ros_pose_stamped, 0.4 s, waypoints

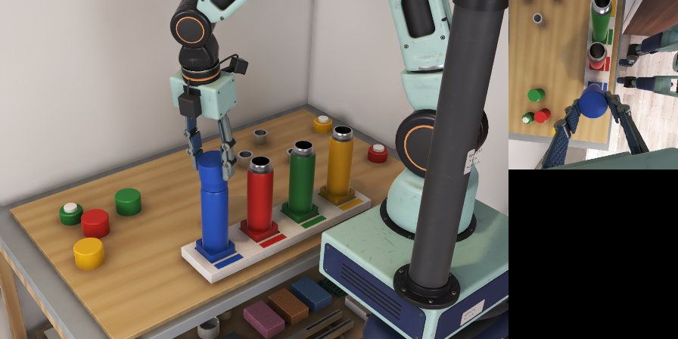R 385 168 240, 5 -13 -99, -94 -34 0, 54. Base. Camera -491 762 864, 67 -53 -52, -61 -79 1
pose: {position: {x: 0.3849, y: 0.1680, z: 0.2400}, orientation: {x: 0.817, y: -0.572, z: 0.059, w: 0.040}}
gripper: {position: 0.0543}
base: {forward: 0.0000, left: 0.0000, turn_left: 0.000}

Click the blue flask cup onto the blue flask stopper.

pose: {position: {x: 0.3866, y: 0.1655, z: 0.2229}, orientation: {x: 0.819, y: -0.574, z: 0.003, w: 0.000}}
gripper: {position: 0.0463}
